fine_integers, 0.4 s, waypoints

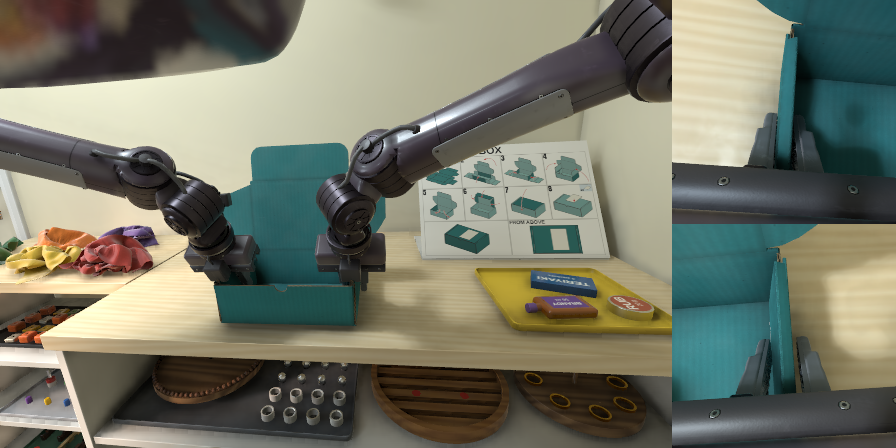R 481 -105 41, 54 1 -84, 2 -100 0, 23. L 477 116 41, 55 0 -84, 1 -100 1, 12. Base. Camera -59 -157 304, 95 14 -26, 13 -99 -5
48061,-10484,4077,-30061,-314,-8875,2283,47685,11593,4138,30029,246,8933,1232,0,0,0

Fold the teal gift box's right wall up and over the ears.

48113,-10700,4080,-30106,-225,-8900,1179,47718,11865,4128,30116,182,8965,639,-4,-1,0
